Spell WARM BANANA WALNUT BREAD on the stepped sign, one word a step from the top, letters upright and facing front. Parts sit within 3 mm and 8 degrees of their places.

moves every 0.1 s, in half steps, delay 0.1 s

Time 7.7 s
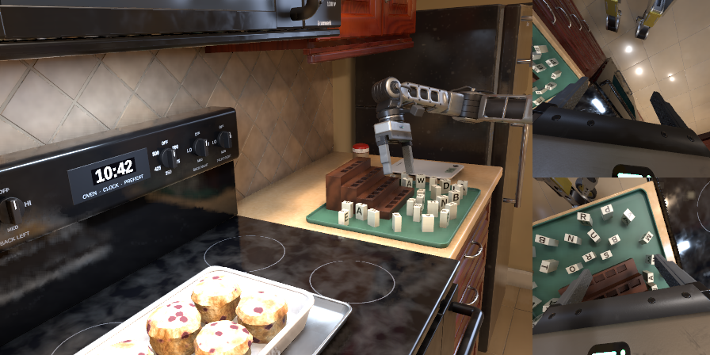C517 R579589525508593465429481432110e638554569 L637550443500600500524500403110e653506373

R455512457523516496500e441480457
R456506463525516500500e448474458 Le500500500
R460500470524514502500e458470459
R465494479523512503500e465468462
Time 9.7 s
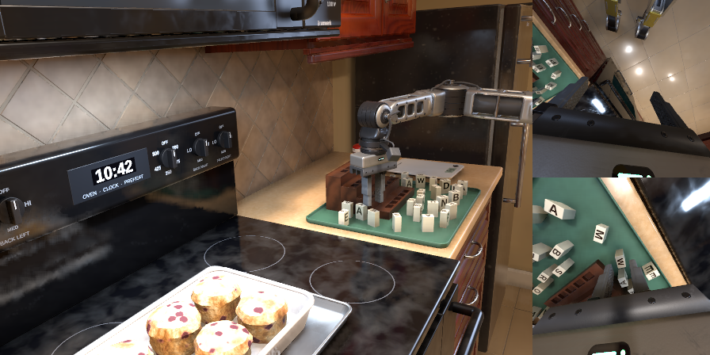C517 R561603513500600500414500449029e621547553 L637550443500600500524500403110e653506373

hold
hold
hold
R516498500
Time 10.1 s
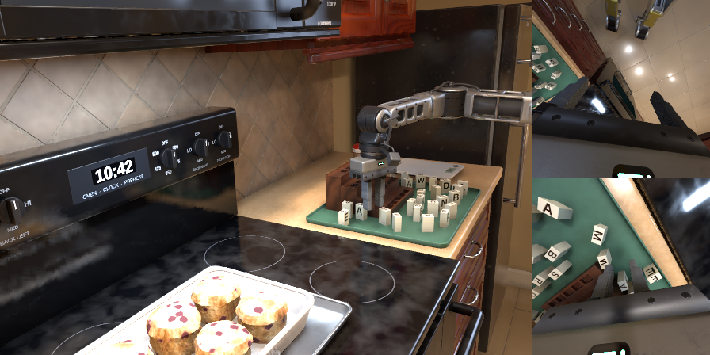C517 R561604513500600500414500449029e621547553 L637551443500600500524500403110e653506373

R532498500500502500500
R538496502500504500500
R535496501
R523498501499502498500
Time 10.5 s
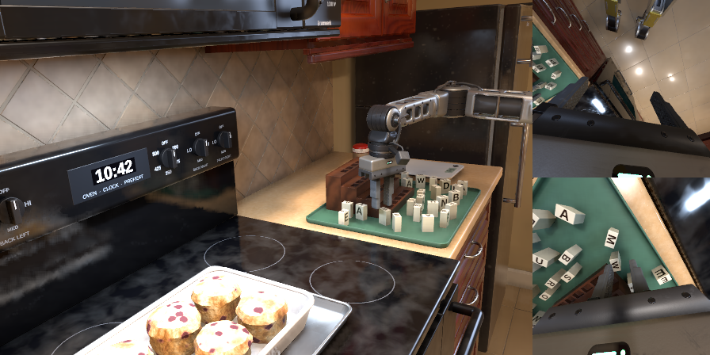C517 R569603513500600500413500451029e625547557 L637550443500600500524500403110e653506373

hold
R500502500
R498504501
R500504500
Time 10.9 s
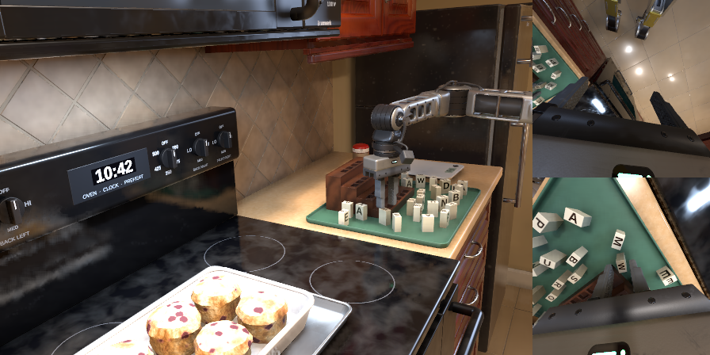C517 R570603513501600500413500451029e626547558 L637551442500600500524500403110e653506373

hold
hold
hold
R500506500
R500512500501498502500
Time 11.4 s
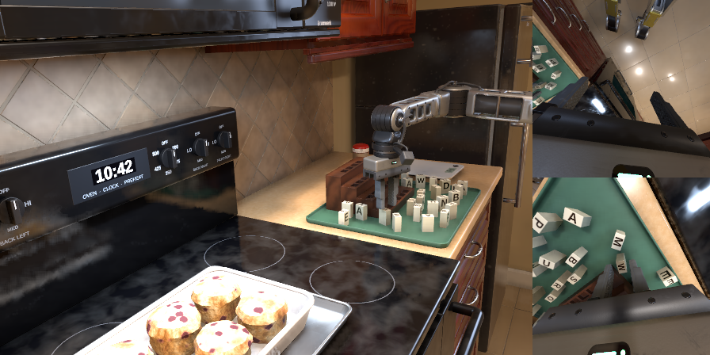C517 R570604513501600500413500451029e626547558 L637550443500600500524500403110e653506373

R500526500
R500534500
R500528500
R500516500500500500471
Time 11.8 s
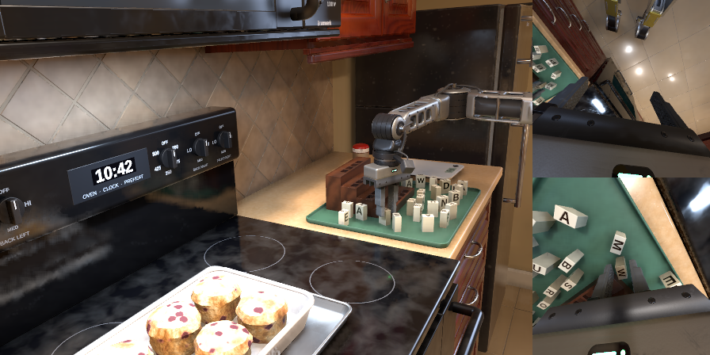C517 R570610513500600500413500450029e626549558 L637551443500600500524500403110e653506373

hold
hold
hold
R500496500
R500480500
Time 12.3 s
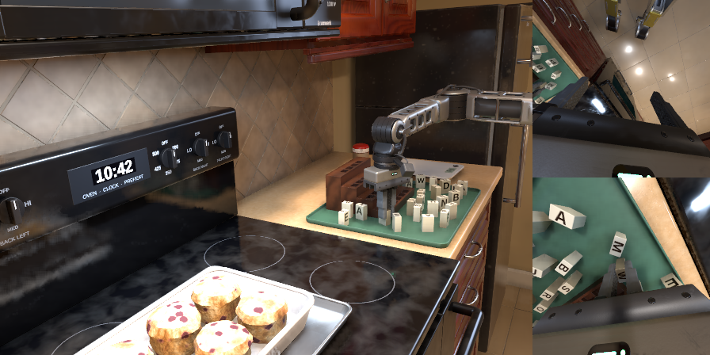C517 R570610513500600500413500450015e625549558 L637551443500600500524500403110e653506373

R499460503498502501500
R495444512499510498500
R487434526499522498500e503472501
R471428551500544500500
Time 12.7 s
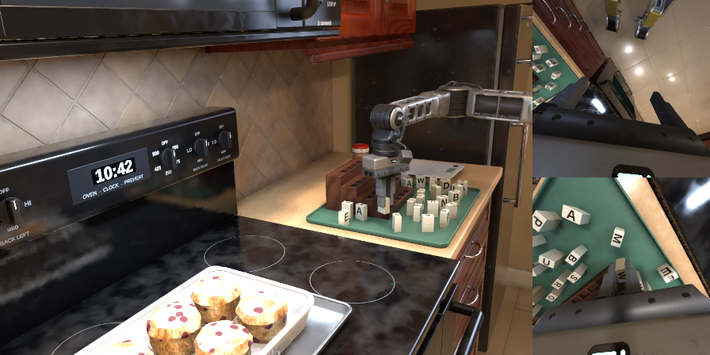C517 R568599516500600500409500458015e626546559 L637550443500600500524500403110e653506373

R459426578500566500500
R448432603500586500500
R439440615502598499500
R442458609502592499500
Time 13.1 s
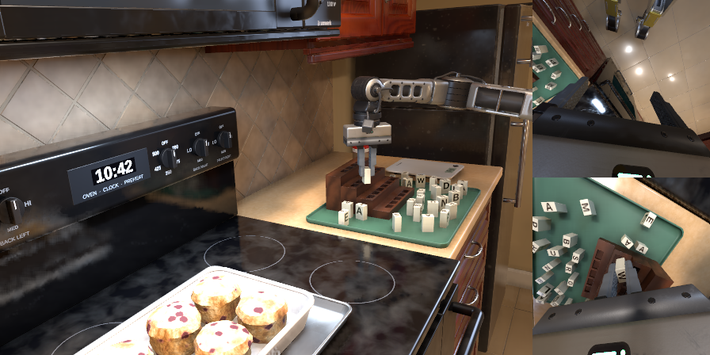C517 R558585536501600499401501516015e626541557 L637551443500600500524500403110e653506373

R453474591503578501500
R468490564503554501500
R480500541503534501500
R490510519503516501500
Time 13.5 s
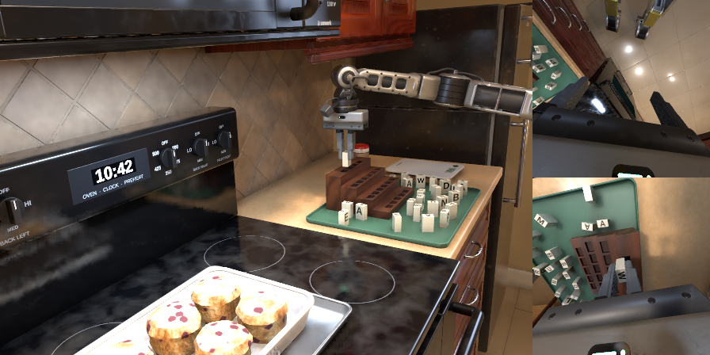C517 R551581551500600499417501556015e621539551 L637551443500600500524500403110e653506373

R496514505
R498512501
R500508500
hold
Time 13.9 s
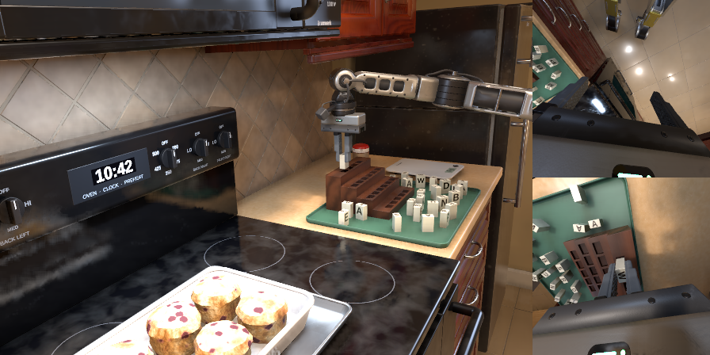C517 R550584552500600500418500557015e621540551 L637550443500600500524500403110e653506373

hold
hold
R500504500
R502510499
R502516499
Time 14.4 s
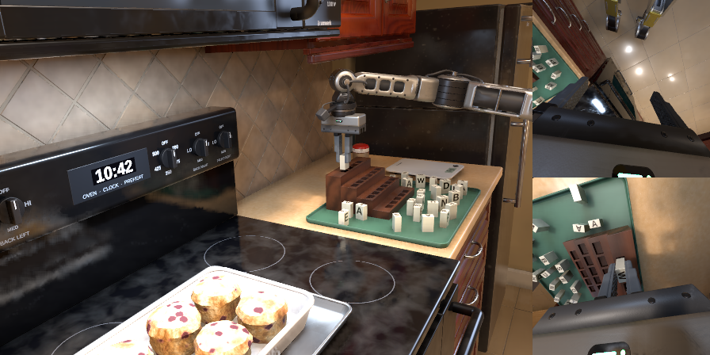C517 R550584551500600500418500557015e621541552 L637551442500600500524500403110e653506373

R500520500
R500516500
R500510500
R500504500
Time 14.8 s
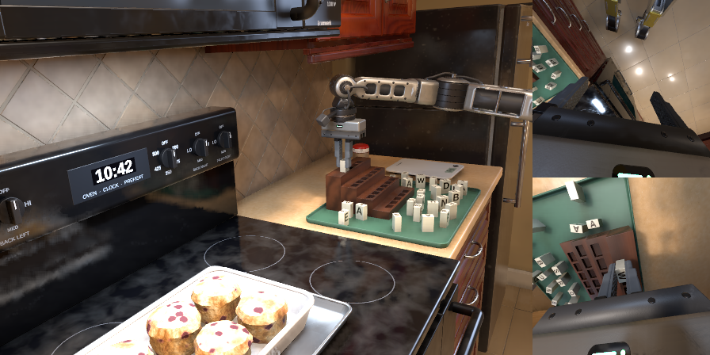C517 R550588551500600500418500557015e622542553 L637551443500600500524500403110e653506373

hold
hold
R500502500500500500514
hold
hold
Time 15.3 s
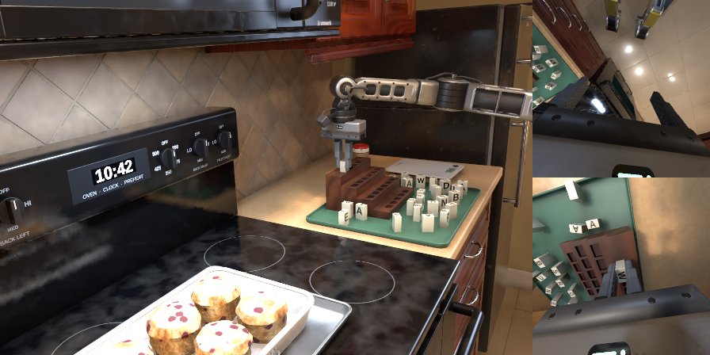C517 R550588551500600500418500557029e622542553 L637551443500600500524500403110e653506373

hold
R500496500
R500476500
R503456501
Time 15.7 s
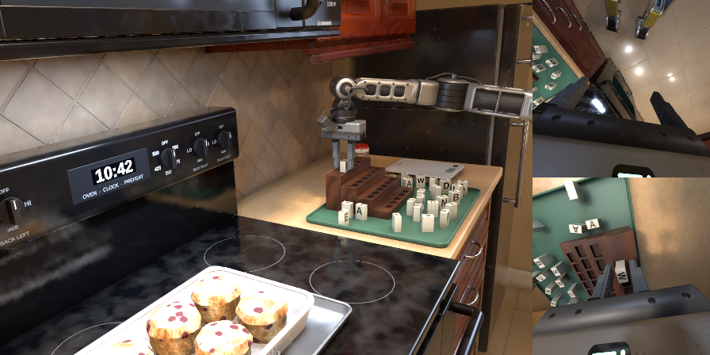C517 R550588551500600500418500557029e622542552 L637551443500600500524500403110e653506373

R512462505500502500500
R527482510500508500500
R551496524500516500500
R577500534500524500500
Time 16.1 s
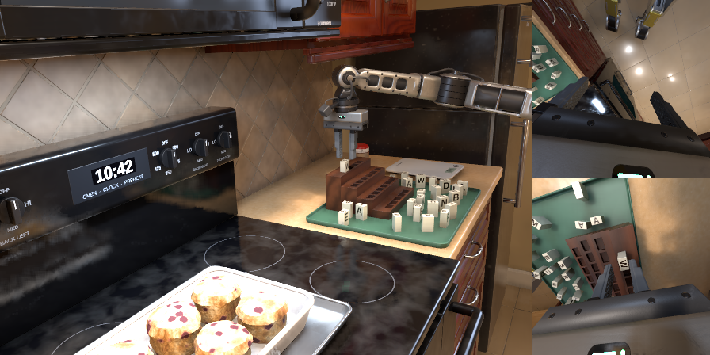C517 R554581553500600500420500560029e627540558 L637551442500600500524500403110e653506373

R602510546500530500500
R618522550498534501500
R626534555499538498500
R625542553499538498500
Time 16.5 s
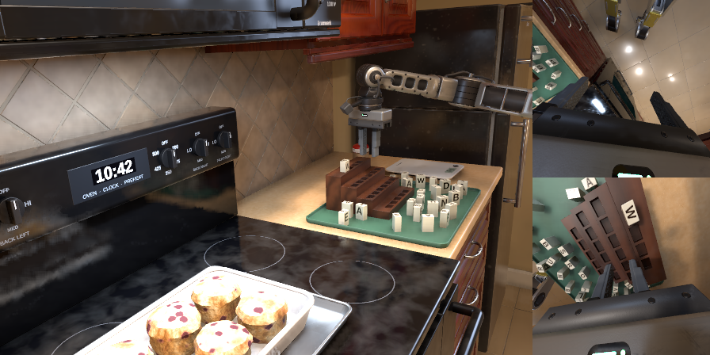C517 R576584563499600500436499577029e649547575 L637551443500600500524500403110e653506373

R610548548499534498500
R592550540499528498500
R564550528499518498500e569526512
R539548517499512498500e544520505
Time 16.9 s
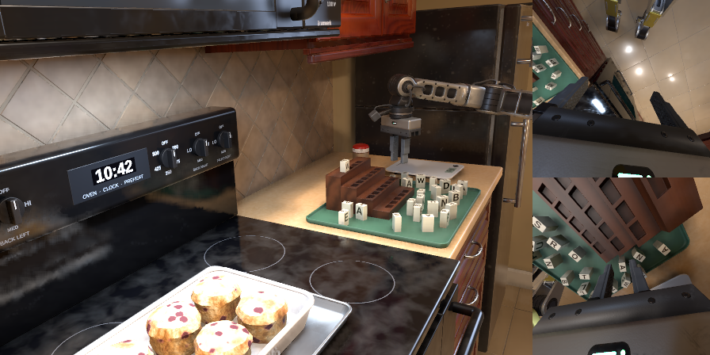C517 R598594572500600500455500589029e670554581 L637550443500600500524500403110e653506373

R517542506e522512502
R505534501
R500524500
R498512501
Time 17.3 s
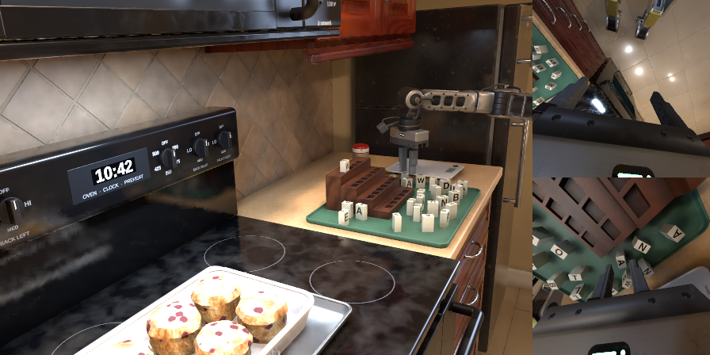C517 R602603573500600500459500591029e673555581 L637551443500600500524500403110e653506373

R498504501
hold
hold
R500504500
R502510499
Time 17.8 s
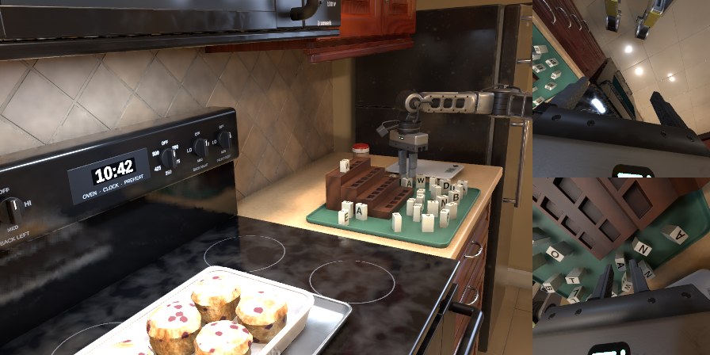C517 R602604573500600500458500591029e673555581 L637551443500600500524500403110e653506373

R502524499
R500536500
R500530500
R500514500501500502471
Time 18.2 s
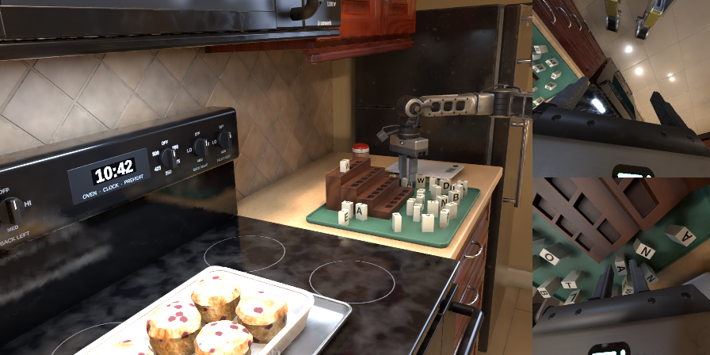C517 R602609573500600500459501591029e673555581 L637551443500600500524500403110e653506373

R500504500
R500500500500500500500
hold
R500496500
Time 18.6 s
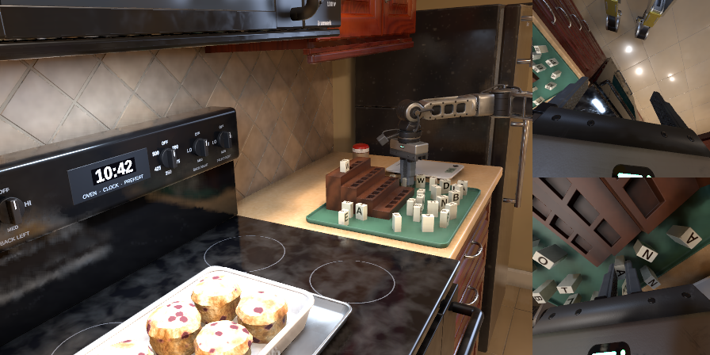C517 R602610573500600500459500591015e673555581 L637550442500600500524500403110e653506373

R500474500
R497446499500498500500
R489428497500496500500
R477422492500492500500
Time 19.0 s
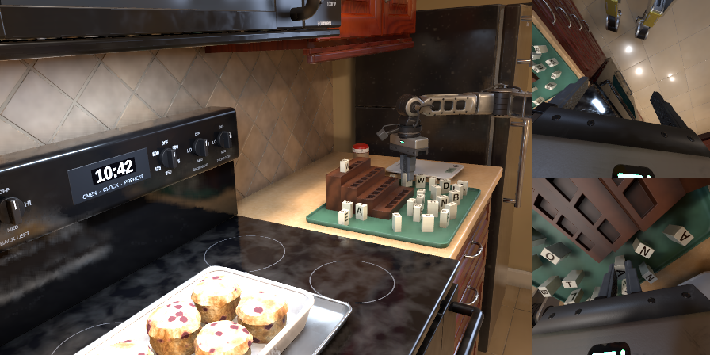C517 R601603573500600500458500591015e672554581 L637550443500600500524500403110e653506373

R453426486500486500500
R430436478500478500500
R408448472502470499500
R394460468500464500500
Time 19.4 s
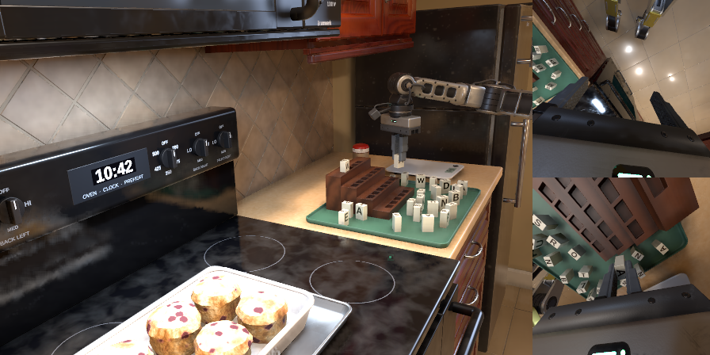C517 R590588570500600500447500584015e656549578 L637551443500600500524500403110e653506373

R388474465500462500500e392460448
R388486465501464502500
R403494470501468502500
R419504475501472502500
